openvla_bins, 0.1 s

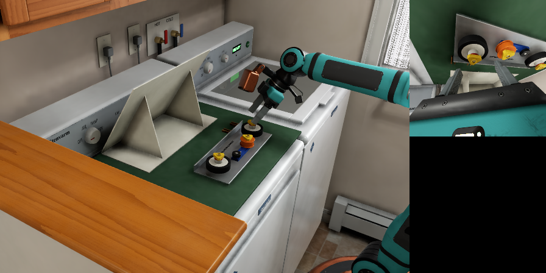R 167 -74 1404, -56 72 41, 1 50 -86, 74. Camera 743, 3 -86 -51

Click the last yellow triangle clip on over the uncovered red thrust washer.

139 123 117 128 128 128 191
